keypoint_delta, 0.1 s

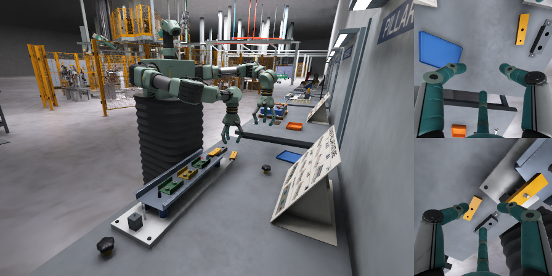R 130 368 1023, 0 100 0, -95 0 30, 60, tips 0 -38 147, 33 19 146, -33 19 146. L 326 287 1105, 0 100 -1, -99 0 -17, 69, tips 0 43 147, 37 -22 147, -37 -21 147. Base. Camera 492, 0 33 94, 100 -1 0

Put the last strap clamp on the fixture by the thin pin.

R522537549506499501497500502t500500500i500500500m500500501 L518506508504501496494501502t500501500i500500500m499500500 B500500500
